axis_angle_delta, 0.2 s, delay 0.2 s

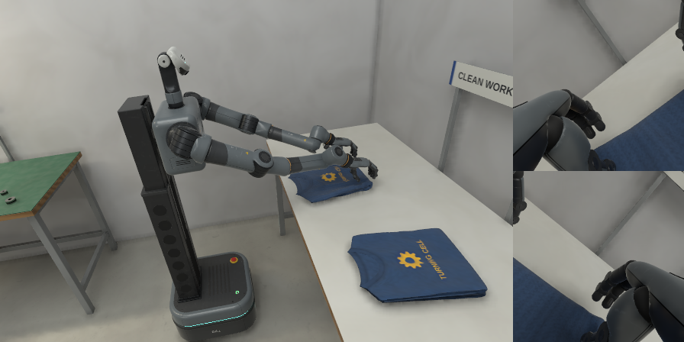R 832 -99 856, 31 1 -95, 95 1 31, 44, tips 17 16 124, 26 77 125, 6 77 125, -15 77 121. L 837 98 855, 31 -1 -95, -95 0 -31, 40, tips 17 -18 124, 26 -75 125, 6 -75 125, -15 -75 121. Base. Camera 246 -1249 1655, 7 86 -51, 98 -14 -11

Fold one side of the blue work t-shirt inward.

right position: -0.8 -0.1 2.2; rotation: -0.03 1.00 0.01 1.4; gripper: 4.4; thumb: 0.0 -0.1 0.0; index: 0.0 0.0 0.0; middle: 0.0 0.0 -0.1; ring: 0.0 0.0 0.0
left position: -1.2 0.1 2.8; rotation: 0.01 0.38 0.92 3.6; gripper: 4.1; thumb: 0.0 0.0 0.0; index: 0.0 0.0 0.0; middle: 0.0 0.0 0.0; ring: 0.0 0.1 0.0
base: 0.0 0.0 0.0
